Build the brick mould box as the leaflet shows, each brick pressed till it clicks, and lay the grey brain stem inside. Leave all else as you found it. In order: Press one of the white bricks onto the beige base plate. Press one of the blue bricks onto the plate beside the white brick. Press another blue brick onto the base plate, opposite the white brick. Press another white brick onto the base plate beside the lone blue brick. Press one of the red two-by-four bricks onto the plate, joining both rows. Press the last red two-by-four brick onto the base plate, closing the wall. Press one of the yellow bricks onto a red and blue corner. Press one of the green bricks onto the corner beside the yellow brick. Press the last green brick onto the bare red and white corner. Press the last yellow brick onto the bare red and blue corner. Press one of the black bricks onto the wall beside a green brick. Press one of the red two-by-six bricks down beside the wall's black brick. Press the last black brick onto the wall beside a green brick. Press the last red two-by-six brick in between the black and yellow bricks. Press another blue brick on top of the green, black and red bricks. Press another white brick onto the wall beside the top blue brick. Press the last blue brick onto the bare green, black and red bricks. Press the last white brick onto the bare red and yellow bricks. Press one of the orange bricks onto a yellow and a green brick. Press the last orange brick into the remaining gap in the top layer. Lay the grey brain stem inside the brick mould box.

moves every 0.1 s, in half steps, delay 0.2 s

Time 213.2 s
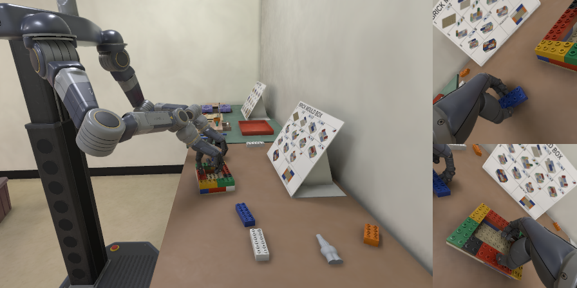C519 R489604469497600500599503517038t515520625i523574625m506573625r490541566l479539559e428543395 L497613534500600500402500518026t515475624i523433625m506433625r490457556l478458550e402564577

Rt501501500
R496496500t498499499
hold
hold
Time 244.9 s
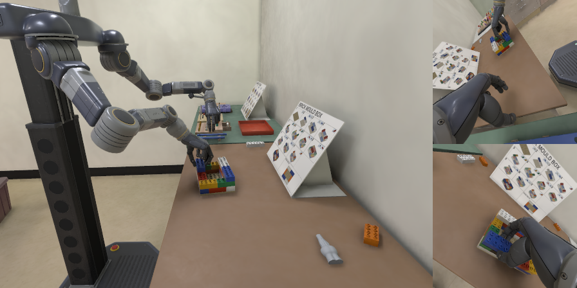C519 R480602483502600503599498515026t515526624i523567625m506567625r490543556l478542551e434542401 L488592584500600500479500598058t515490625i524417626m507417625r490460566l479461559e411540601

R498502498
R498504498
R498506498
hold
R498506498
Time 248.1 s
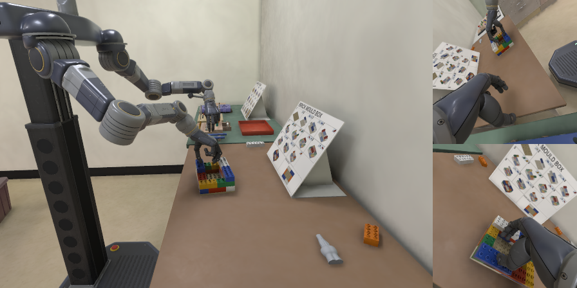C519 R487599485498600501599502515038t514521624i524573625m507574625r490540566l478539559e439539405 L487592584500600500479500598058t515490625i524417626m507417625r490460566l479461559e411540601

R496488496
R496486498
Rt501499500
Rt498501499
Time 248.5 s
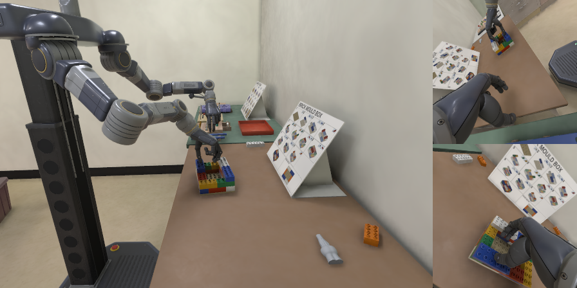C519 R487598484499600500599501514041t518518626i524573625m507574625r490540566l478539559e439538404 L488592584500600500479500598058t515490625i524417626m507417625r490460566l479461559e411540601

Rr500500501
R498498498t497499499i500503500m500502500
R502492494t498491499i500510500m500510500 L500496498
R507484483500502500500 L498494498
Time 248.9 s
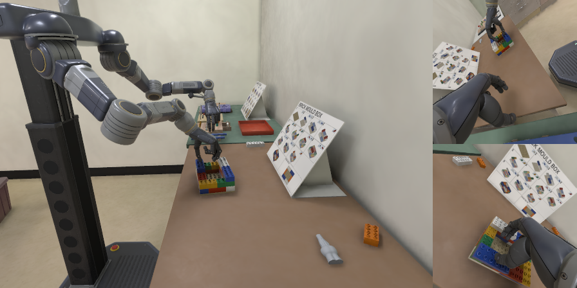C519 R487597484500600500599500514040t516519625i524574625m507574625r490540566l478539559e439538404 L488591584500600500479500598058t515490625i524417626m507417625r490460566l479461559e411540601

R523482454500510500500 L498494498
R539486427500518500500e485484463
R550490408500520500500e483482459
R554494404500522500500e479484461
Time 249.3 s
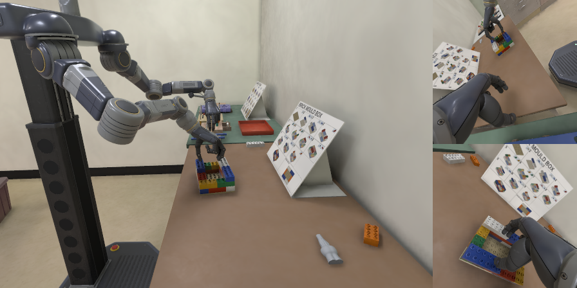C519 R494594473500600500600500505058t514510624i524583625m507584625r490540566l478539559e437536399 L488591584500600500479500598058t515490625i524417626m507417625r490460566l479461559e411540601

R553496402500522500500e480486467
R553496402500522500500e482488471
R553496402500522498500e486488477
R553494402500522498500e491486481
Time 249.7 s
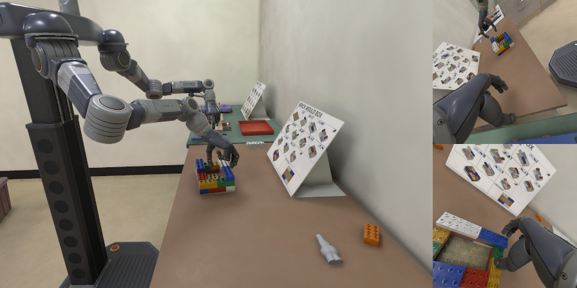C519 R506593452500600500599500489059t514510624i524583625m507584625r490540566l478539559e433533391 L488591584500600500479500598058t515490625i524417626m507417625r490460566l479461559e411540601

R554494404500522500500e495488486
R554494404500522500500e499488492
R552496406500522500500e504488496
R548496410500520498500e508488499
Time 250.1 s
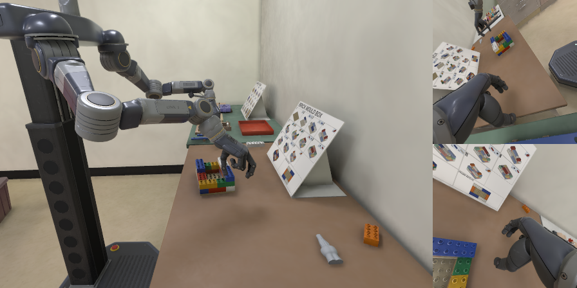C519 R516592433500600500597501474059t514510624i524583625m507584625r490540566l478539559e431530388 L488591584500600500479500598058t515490625i524417626m507417625r490460566l479461559e411540601

R535496433500516498500
R521496458498510500500
R509498481498504500500
R502498494
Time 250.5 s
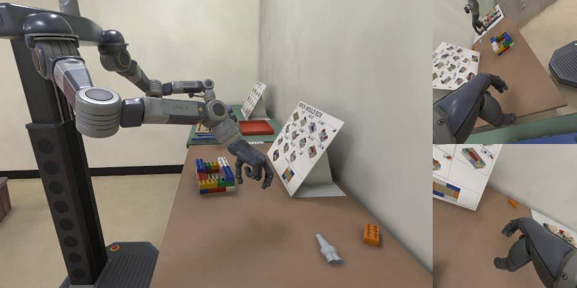C519 R525592418499600500593501463059t514510624i524583625m507584625r490540566l478539559e432528388 L488591584500600500479500598058t515490625i524417626m507417625r490460566l479461559e411540601

hold
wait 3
R498500502 L498498496
hold
hold
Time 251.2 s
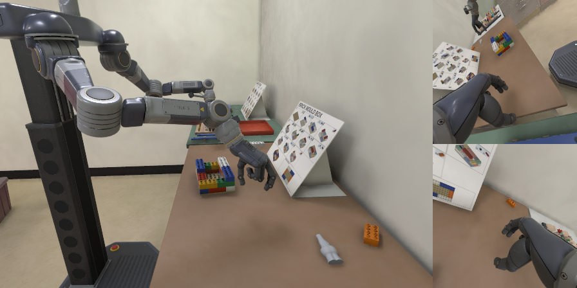C519 R525592417500600500593500462059t514510624i524583625m507584625r490540566l478539559e433528388 L488591584500600500479500598058t515490625i524417626m507417625r490460566l479461559e411540601

hold
B502500500
B508498500
R498500498 B518497500
B527495500
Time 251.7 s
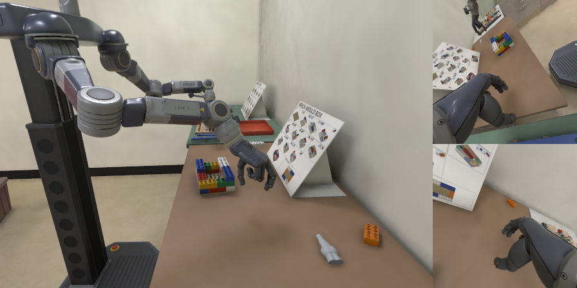C519 R526591418500600500593500462059t514510624i524583625m507584625r490540566l478539559e434528388 L488591583500600500479500598058t515490625i524417626m507417625r490460566l479461559e412540601

B535494500
B541492501
B546491501
L496498498 B550491501
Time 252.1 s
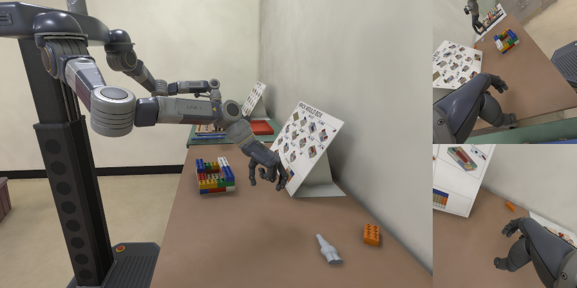C519 R541592415500600500593500463059t514510624i524583625m507584625r490540566l478539559e449528385 L504591581500600500479500598058t515490625i524417626m507417625r490460566l479461559e427540598

B552491500
B552491500
B551491501
B548491501
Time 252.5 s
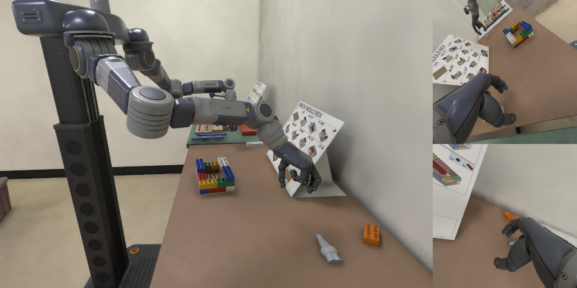C519 R561592411500600500593500463059t514510624i524583625m507584625r490540566l478539559e471528381 L523591577500600500479500598058t515490625i524417626m507417625r490460566l479461559e449540594

B543492501
B537493500
B530494500
B522496500
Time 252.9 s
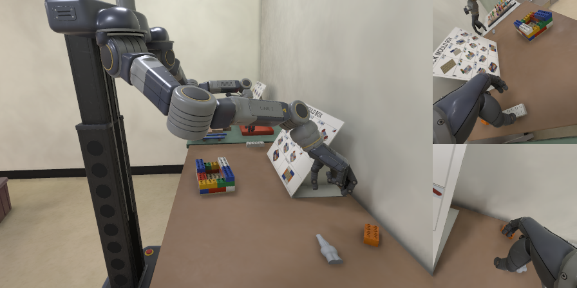C519 R582592407499600500593500463059t514510624i524583625m507584625r490540566l478539559e490528377 L543591573500600500478500598058t515490625i524417626m507417625r490460566l479461559e467540590

B513498500
hold
hold
hold
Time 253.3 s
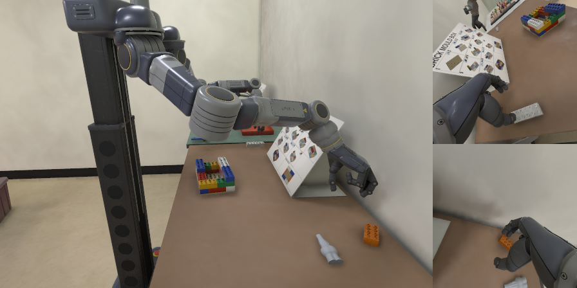C519 R590592406500600500593500463059t514510624i524583625m507584625r490540566l478539559e497528375 L552591571500600500478500598058t515490625i524417626m507417625r490460566l479461559e474540589

hold
hold
hold
hold
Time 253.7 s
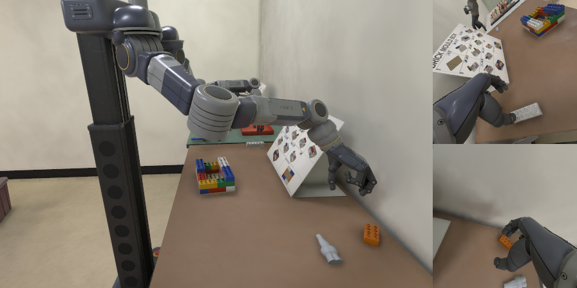C519 R589592406500600500593500463059t514510624i524583625m507584625r490540566l478539559e497528376 L551591571500600500478500598058t515490625i524417626m507417625r490460566l479461559e474540589

hold
hold
hold
R505508488500502500500 L496508504500502500500
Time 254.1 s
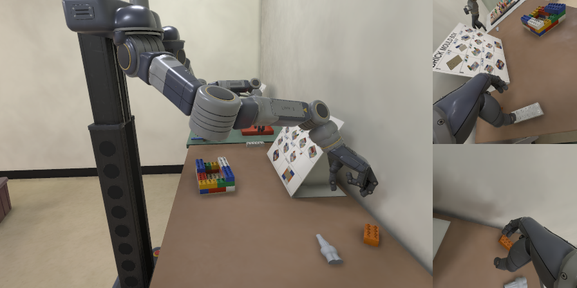C519 R589592406500600500593500463059t514510624i524583625m507584625r490540566l478539559e497528376 L551591571500600500478500598058t515490625i524417626m507417625r490460566l479461559e474540589

R512520475500506500500 L495520508500506500500
R521536459500510500500 L491538517500510500500
R526546444500512500500 L487552521500514500500
R526548442500512500500 L487552521500516500500
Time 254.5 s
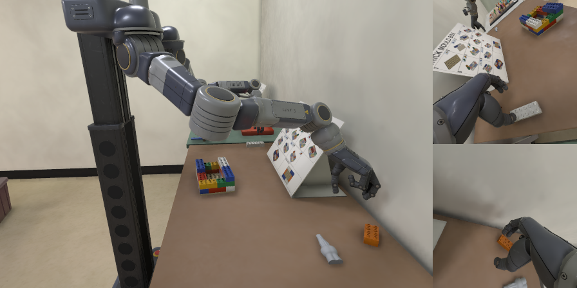C519 R591595402500600500592500460059t514510624i524583625m507584625r490540566l478539559e498530377 L551594573500600500481500598058t515490625i524417626m507417625r490460566l479461559e475541588

R523542450500512498500 L489544519502512500500
R516530467500508498500 L493530512502508500500
R507516482500504498500 L494516506
L496504502
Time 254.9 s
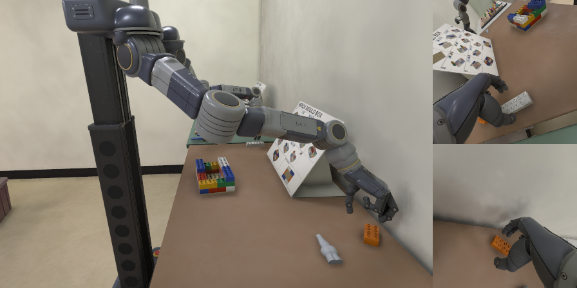C519 R598606390499600500588501452059t515510624i524583625m507584625r490540566l478539559e501532383 L549606578500600500491500600058t515490625i524417626m507417625r490460566l479461559e478542586

R498500498
hold
hold
L502510496t500494500i500504500m500504500
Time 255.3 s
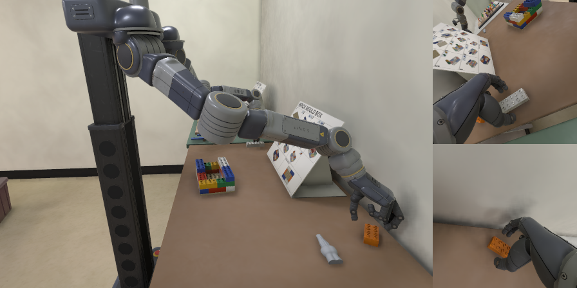C519 R598606389500600500587500451059t515510624i524583625m507584625r490540566l478539559e501533383 L548606578500600500492500600058t515490625i524417626m507417625r490460566l479461559e478542586

L503522492t500487500i500512500m500512500
L501526492t500487500m500512500
L500526494t500489500i500512500m500512500
L500520496t500495500i500506500m500505500
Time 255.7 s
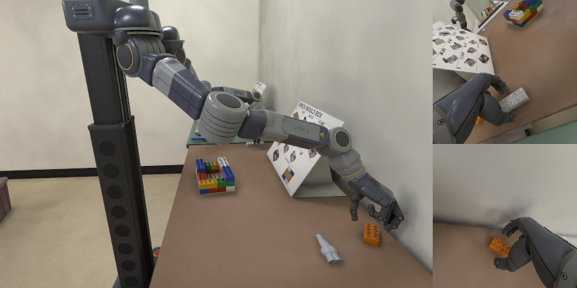C519 R598607389500600500587500451059t515510624i524583625m507584625r490540566l478539559e501533383 L549611577500600500492500600036t515478625i524427626m507428625r490460566l479461559e480543584

L498514498t500497500i500506500m500505500
L498506500t500495499i499503499m500502499
Lt502482495i498509497m499508497r500499498l500499499
Lt503471490i498514496m499513495r500500497l501500497
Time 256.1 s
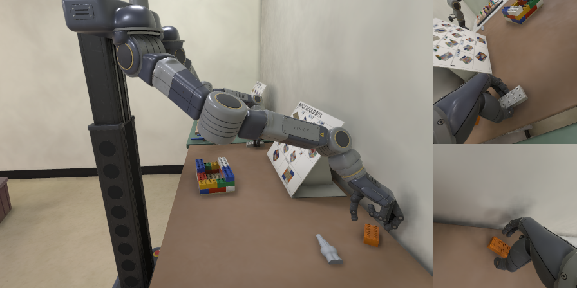C519 R598606389500600500587500451059t515510624i524583625m507584625r490540566l478539559e501533383 L549614576500600500492500600029t515476625i524432626m507432625r490460566l479461559e481543583

Lt503473490m499512495
Lt503474491i499515496m500513496r500500497l501499497
Lt502476492i498514496r500500497l501500497
Lt502477493m500512496
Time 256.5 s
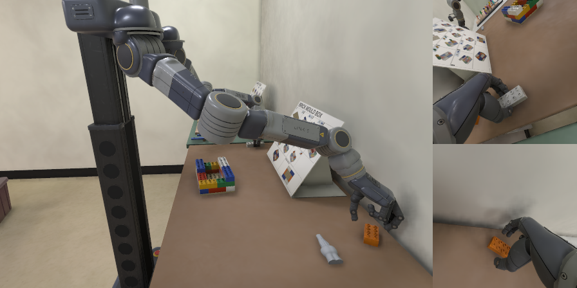C519 R598607389500600500587500451059t515510624i524583625m507584625r490540566l478539559e501533383 L549614577500600500492500600026t515473624i524432625m506432625r490460563l479461556e481543583

Lt502479493i498512496m499511496r500500497l500500498
Lt501481494i499511497m499509496l500499498
Lt501483495i499510497m499508497r500499497
Lt501483496i499509498
Lt502482495l500499499
Lt502481495r499499499
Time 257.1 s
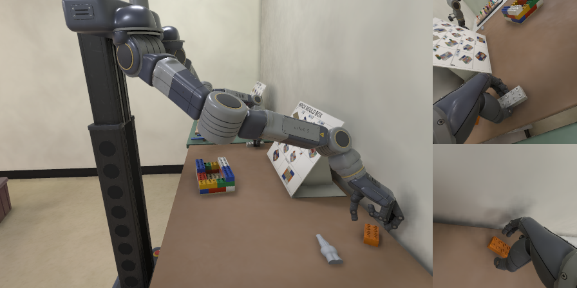C519 R598606389500600500587500451059t515510624i524583625m507584625r490540566l478539559e501533383 L549614577500600500492500600026t515474624i524433625m506433625r491459557l479460552e481543583

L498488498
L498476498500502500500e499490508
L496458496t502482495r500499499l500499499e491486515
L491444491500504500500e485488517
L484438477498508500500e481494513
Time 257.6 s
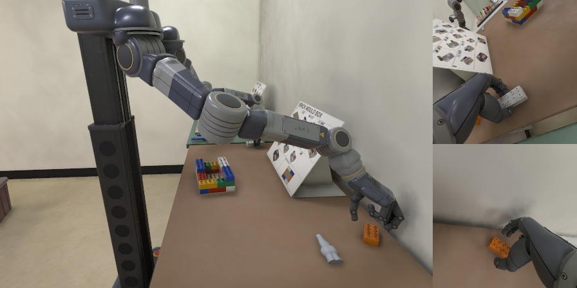C519 R598607389500600500587500451059t515510624i524583625m507584625r490540566l478539559e501533383 L549609576500600501493499600026t515474624i524433625m506433625r490458557l479459551e479542585

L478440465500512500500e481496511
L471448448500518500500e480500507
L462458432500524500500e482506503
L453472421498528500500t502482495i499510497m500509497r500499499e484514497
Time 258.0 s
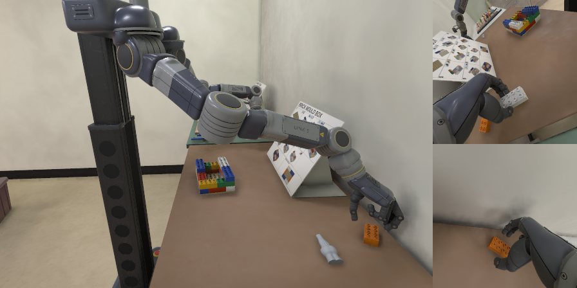C519 R598606389500600500587500451059t515510624i524583625m507584625r490540566l478539559e501532383 L546598571500600501500499600026t515474624i524433625m506433625r490458556l478458551e474541588

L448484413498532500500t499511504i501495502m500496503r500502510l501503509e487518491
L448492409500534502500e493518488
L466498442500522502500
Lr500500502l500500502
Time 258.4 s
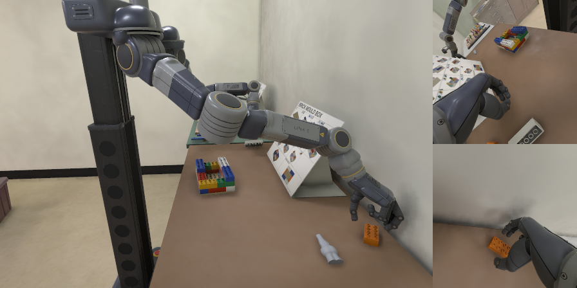C519 R598606389500600500587500451059t514510624i524583625m507584625r490540566l478539559e501533383 L536592553501600500522500597009t516463622i523439624m506438624r490459561l479460555e470545587

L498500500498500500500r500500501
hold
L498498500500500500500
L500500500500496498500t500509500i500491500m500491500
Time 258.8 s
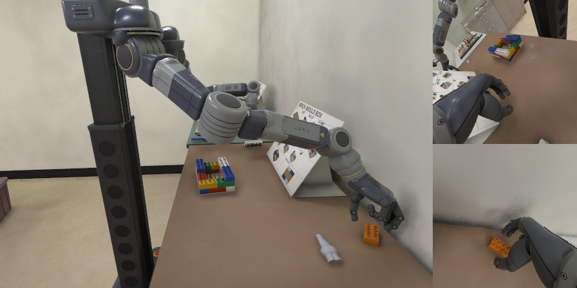C519 R598607389500600500587500451059t515510624i524583625m507584625r490540566l478539559e501533383 L533592548500600500529500596021t515471625i524435626m506435625r490460566l479461559e470546586

L502500500500488496500t500517500i500483500m500483500
L506500502500478494500t500524500i500476500m500476500
L510502503499468492500t500527500i500474500m500474500
L512504505499464490500t500525498i500475498m500474499
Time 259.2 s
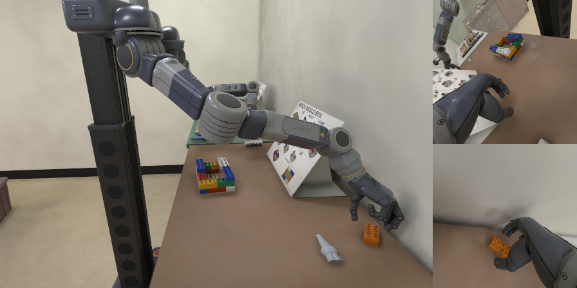C519 R598607389500600500587500451059t515510624i524583625m507584625r490540566l478539559e501533383 L534592548502600500520499598052t515486625i524420626m506420626r490460566l479461559e467547586

L512502503499464490500t500517497
L512502503499462490500t500509498
L514502503499462488500e465520484
L514504501501464488500
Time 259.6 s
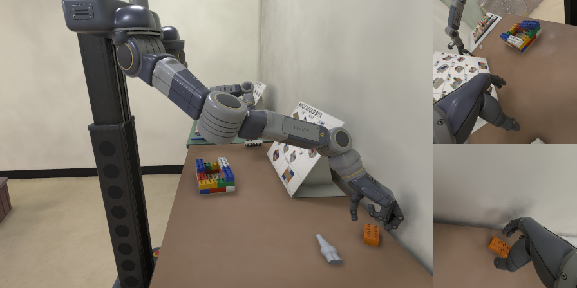C519 R598606389500600500587500451059t515510624i524583625m507584625r490540566l478539559e501533383 L537593549508600501496499600096t515510623i524396624m506395625r490460566l479461559e460552583

L512504501503464490500
L512502501503464490500
L512502501503462490500
L512504501505462492500
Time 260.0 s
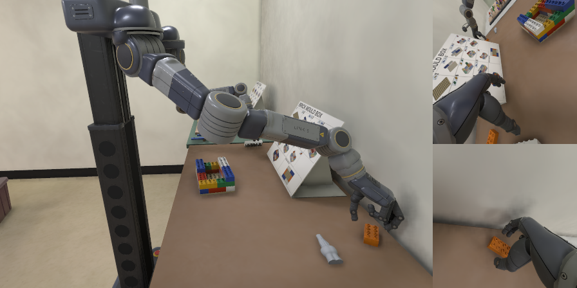C519 R598606389500600500587500451059t515510624i524583625m507584625r490540566l478539559e501533383 L541594550515599506468500595096t515513623i524395624m506394625r490460566l479461559e452557578

L514504501505464492500
L514502501505464492500
L514502501505464492500
L514502501507464491500
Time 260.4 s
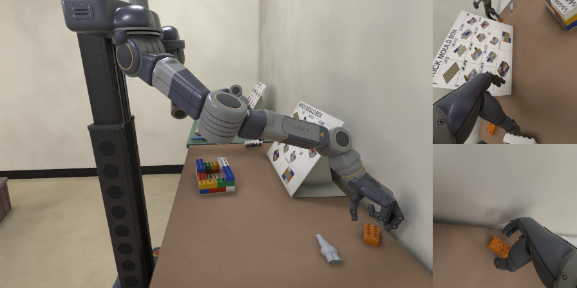C519 R598607389500600500587500451059t515510624i524583625m507584625r490540566l478539559e501533383 L545595551519597515439500579096t515513623i524395624m506394625r490460566l479461559e447563570

L514504501507462491500e494520462
L514504501507462491500e497520460
L514502501510464493500e503520456
L514502501510464495500e509518455
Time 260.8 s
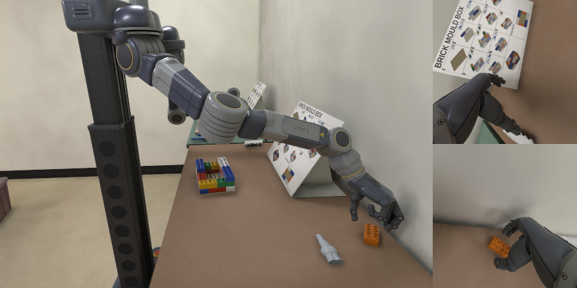C519 R598607389500600500587500451059t515510624i524583625m507584625r490540566l478539559e501533383 L549596552519595525419500559096t515513623i524395624m506394625r490460566l479461559e445568561

L516504503510462495500e514514461
L514504505512462495500
L512504507514464495500
L509506513518466495500
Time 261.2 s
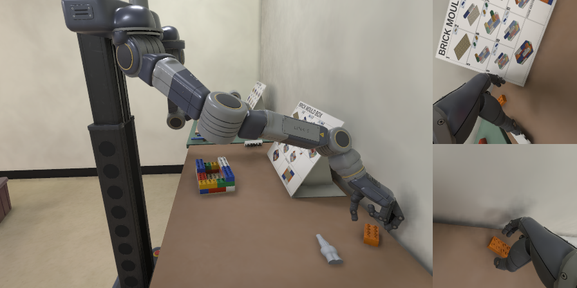C519 R598606389500600500587500451059t515510624i524583625m507584625r490540566l478539559e501533383 L552597552514593535407500537096t515513623i524395624m506394625r490460566l479461559e448571552

L503508520520468495500
L498508526524470494500
L494510532528472496500
L491512541530476498500
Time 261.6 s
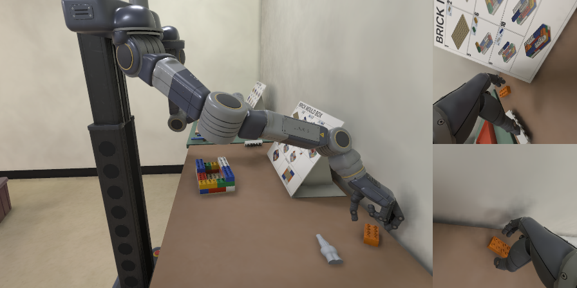C519 R598607389500600500587500451059t515510624i524583625m507584625r490540566l478539559e501533383 L553598556506587549401500513096t515513623i524395624m506394625r490460566l479461559e450572547

L485514545532480500500
L481516549534482502500e500500500
L479516551536484502500e500500502
L483512543530488502500e500500504
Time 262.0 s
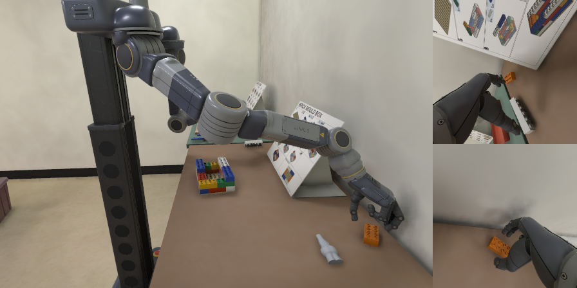C519 R598607389500600500587500451059t515510624i524583625m507584625r490540566l478539559e501533383 L551601565497573568400500495096t515513623i524395624m506394625r490460566l479461559e451572546

L486510531522492503500e502500504
L491504519512496501500e502500506
hold
hold
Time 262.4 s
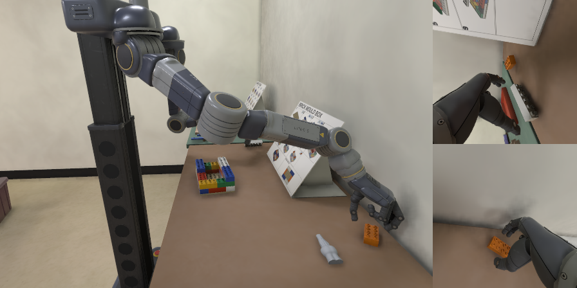C519 R598607389500600500587500451059t515510624i524583625m507584625r490540566l478539559e501533383 L547603574489558581401500487096t515513623i524395624m506394625r490460566l479461559e450573546

hold
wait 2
L496500502
hold
hold
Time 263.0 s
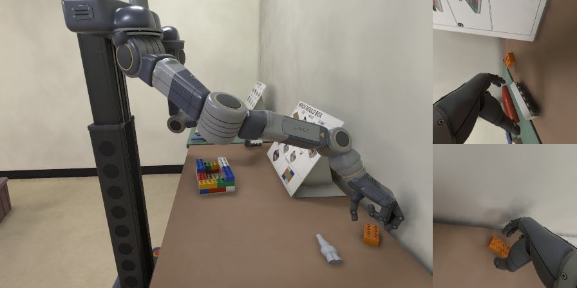C519 R598607389500600500587500451059t515510624i524583625m507584625r490540566l478539559e501533383 L547603575489558581401500487096t515513623i524395624m506394625r490460566l479461559e450573546

L496504502
L496508502
L496516502
L494524502
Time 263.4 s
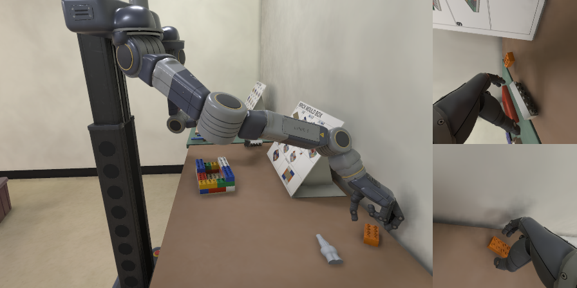C519 R598607389500600500587500451059t515510624i524583625m507584625r490540566l478539559e501533383 L547604575489558581401500487096t515513623i524395624m506394625r490460566l479461559e450573545

L494526502
L496524500
L498522500
L498520502
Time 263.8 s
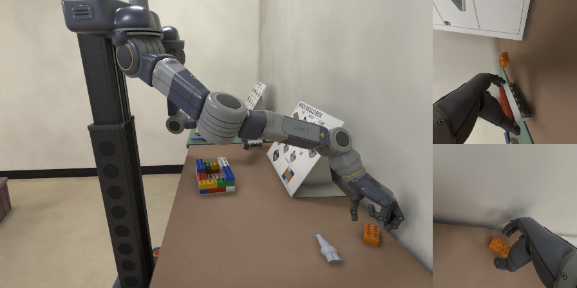C519 R598607389500600500587500451059t515510624i524583625m507584625r490540566l478539559e501533383 L547610575489558581401500487096t515513623i524395624m506394625r490460566l479461559e449573544

L498512502
L496506500
L496502500
hold
